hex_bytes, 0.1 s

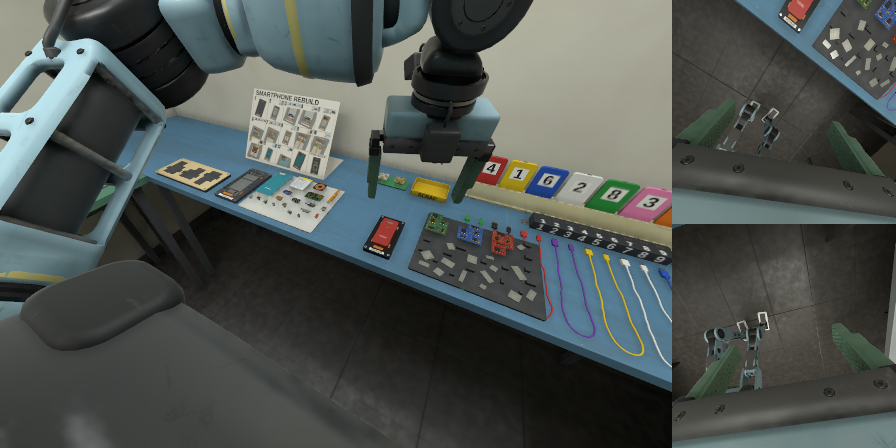R 459 238 -45, 0 100 0, 88 0 -48, 110. L 113 204 289, 1 99 10, 99 0 -11, 110. Base. Head 29 43. Camera 1380, 0 68 73, 100 0 0

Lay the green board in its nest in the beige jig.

8008008008008008000008008008008008008000008FF866739800800
